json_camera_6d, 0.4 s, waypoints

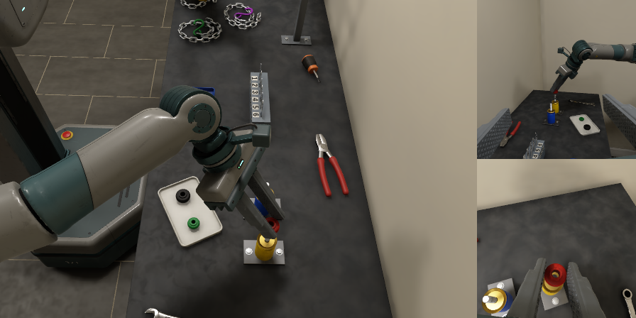R 59 112 689, 49 68 54, -42 73 -54, 30. L -50 -445 852, 19 87 -45, -96 7 -27, 128. Camera 766, 4 -58 -82
{"right": {"position": [0.059, 0.112, 0.689], "rotation": [0.765, -0.038, -0.643, -0.417, 0.732, -0.539], "gripper": 0.030}, "left": {"position": [-0.050, -0.445, 0.852], "rotation": [0.203, -0.481, -0.853, -0.961, 0.067, -0.267], "gripper": 0.128}}

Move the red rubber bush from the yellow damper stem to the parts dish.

{"right": {"position": [-0.062, 0.053, 0.726], "rotation": [0.752, -0.019, -0.658, -0.449, 0.716, -0.534], "gripper": 0.020}, "left": {"position": [-0.051, -0.446, 0.851], "rotation": [0.202, -0.481, -0.853, -0.962, 0.068, -0.266], "gripper": 0.128}}
